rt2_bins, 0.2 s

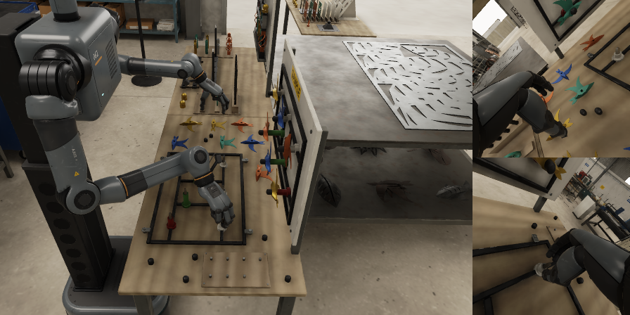R 477 -192 53, 4 -3 -100, 64 -77 5, 26, tips 16 25 124, 25 68 125, 6 68 124, -13 40 66. L 423 384 130, -1 0 -100, -99 13 1, 81, tips 17 3 124, 28 -94 125, 6 -95 125, -13 -40 67. Base. Camera 485 -966 913, 3 79 -62, 100 -1 4

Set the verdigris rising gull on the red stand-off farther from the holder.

0 125 114 143 128 127 144 184 128 128 128 128 128 128 128 128 128 128 128 128 139 106 103 128 125 137 91 128 122 128 127 135 128 128 135 128 128 128 128 128 128 128
